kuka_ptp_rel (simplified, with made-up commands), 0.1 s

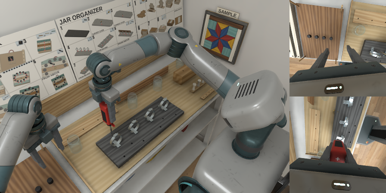R joints 110 3 -92 87 -71 91 -9, 549 99 214, 1 -1 -100, -100 -4 -1, 42. L joints 102 57 -85 106 100 -102 65, 564 356 185, 0 0 -100, 26 -97 0, 77. Torso joints 617. Base. Camera 13 413 887, 52 -51 -68, -70 -71 0

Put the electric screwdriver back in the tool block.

R: PTP_REL {A1 0.86, A2 1.61, A3 0.65, A4 0.44, A5 0.76, A6 1.13, A7 -0.81}
R: GRIP(31.5)
L: PTP_REL {A1 0.02, A2 -0.04, A3 0.00, A4 0.02, A5 0.01, A6 -0.02, A7 0.05}
